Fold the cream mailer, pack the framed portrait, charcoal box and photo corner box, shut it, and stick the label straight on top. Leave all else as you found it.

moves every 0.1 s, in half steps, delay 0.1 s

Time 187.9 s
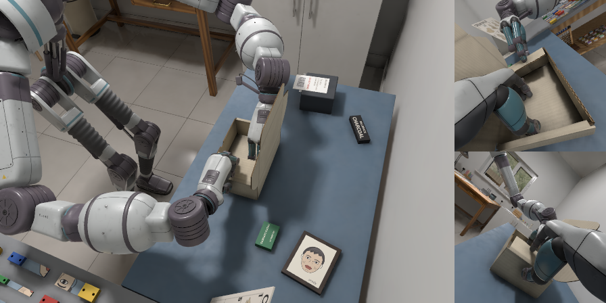C550 R482701393533583545529446579029t521524653i521593655m509554593e352684363 L504716422500600498523501597064t522484653i530400655m506399655e491667557

R511514502468504516500t501506499i501493499m500500498
R512516503468504516500t501516497i502484497m500500496
R512518503468504516500t502519496i503480496 Li500497500
R510520503468504516500t501516497m500500496
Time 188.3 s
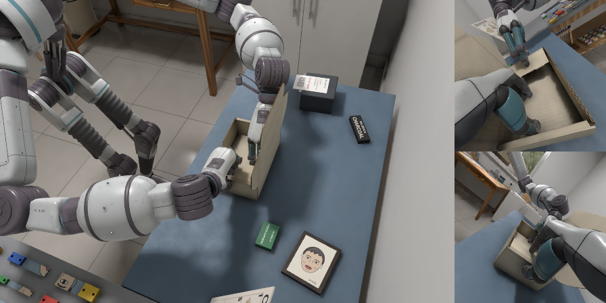C550 R482703393525594524536468588018t522531652i523584653m509554590e354677358 L504716422501600499523501597064t522484653i530400654m506399654e491667557

R509524505469504517500t500512498i500494499m500500496 Li500496501
R510528506469504517500t501513497i501493499m500500496
R512534507470504515500t502515497i501492499m500500496
R510538503474504513500t502516497i501492499
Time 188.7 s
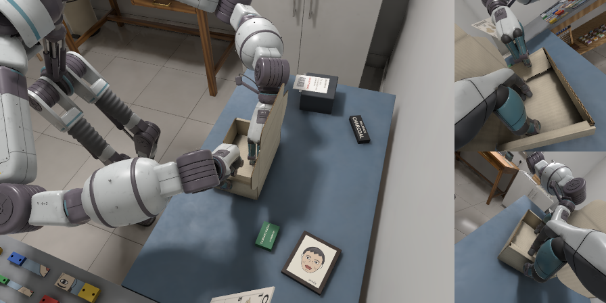C550 R482706393515599502541493591008t522536651i524575652m509554585e358672355 L504716422501600498523501597064t521484653i530400655m506400655e491667557

R507540500479502511500t502519496i501493499m500501498
R505532496489500507500t503521494i501492498
R503526495495498504500t502519495i502488497 Li500495500
R502526492t502520494i502487496m500500499 Lt501492500
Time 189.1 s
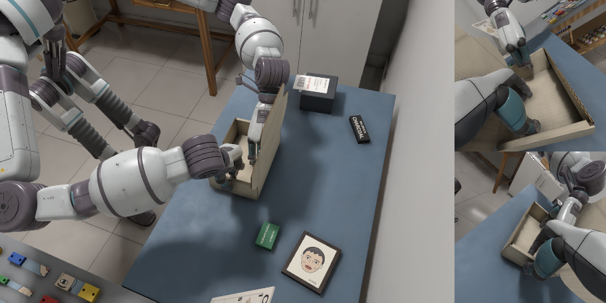C550 R482708393510599489542506590005t522539652i524573652m509555583e362670355 L504716423501600498523501597064t521483653i530400655m506399655e491667557

R502526489501498503500t502521494i502486495 Lt502493501
R502526489i502485495
R502526489501498503500t503522493i503483494m500500499
hold
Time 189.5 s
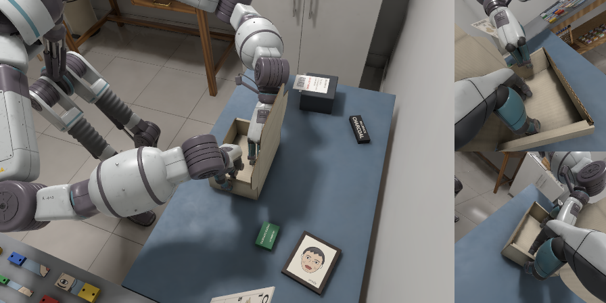C550 R482708392510599489542506591004t521540652i524574652m509555582e362669355 L504716423501600499523501597064t521483654i530399654m506399655e491667557

Rt503523492i503481493 Lt502494500
Lm500501500
Rt503524491i504479492m500501499 Lt502495500
hold
Rt503526490i504478491m500500499 Lt502495500
R502528492i504477491m500500499 Lt502495500
R501526491504498500500
R500524488514498496500 Lt502496501m499501501
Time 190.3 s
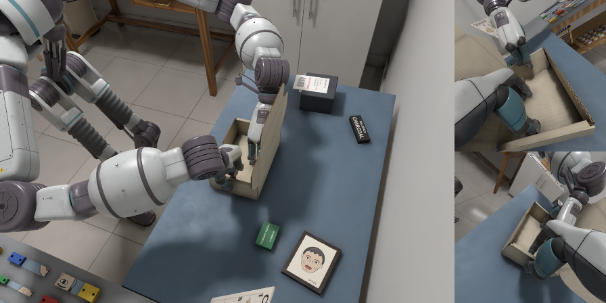C550 R482708392510599489541506591004t522541651i525574652m509556580e362669355 L504716423501600499523501597064t521484653i530400654m506399654e491667556

R499522486523496493500e474512501
R499520486527494490500
R499518486527494490500 Lt502496500i500496501
R500516488528496491500i503475490m500500499 Li500495501
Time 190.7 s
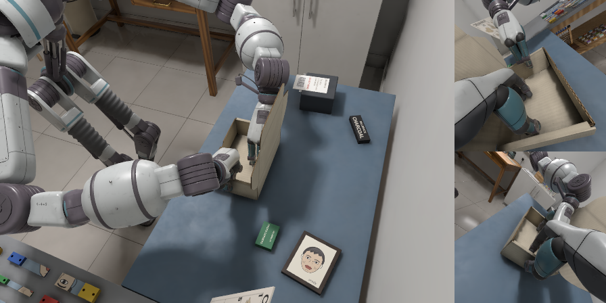C550 R482708391517598504539489591002t522543651i526576653m509556579e358671355 L504716422501600499523501597064t521484654i530401654m505400654e491667556

R500514488528496491500
R499512490529494490500 Lm500499500
R501510491524496491500t503521492i504473488
R503510495515498495500 Li500494500m500499500
